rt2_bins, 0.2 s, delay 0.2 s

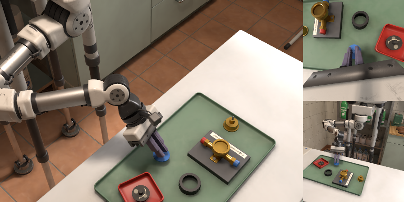R 663 -66 45, 57 14 -81, 25 -97 0, 10. Camera 1067 -566 1010, -43 48 -76, 74 67 1

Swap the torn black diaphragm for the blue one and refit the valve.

0 153 153 145 128 129 141 240
